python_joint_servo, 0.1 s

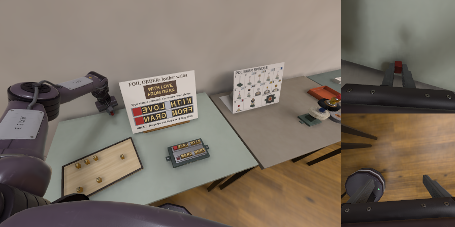R joints 6 15 69 98 1 -114 -48, 223 -640 86, 0 0 -100, -39 -92 0, 110. L joints 85 44 -119 43 -57 13 141, 599 507 31, 12 12 -98, -69 72 0, 16. Torso joints 798. Base. Head 11 49. Camera 132 15 657, 64 13 -75, 20 -98 0
right.servo_j([0.100, 0.268, 1.211, 1.705, 0.019, -1.991, -0.844])
right.gripper.move(0.110)
left.servo_j([1.487, 0.759, -2.085, 0.757, -0.994, 0.221, 2.470])
left.gripper.move(0.016)
torso.move(0.798)
base.move(0.000, 0.000, 0.000)
head.move(0.199, 0.850)

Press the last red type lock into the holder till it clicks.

left.servo_j([1.535, 0.789, -2.075, 0.805, -1.037, 0.202, 2.463])
left.gripper.move(0.000)
head.move(0.196, 0.850)
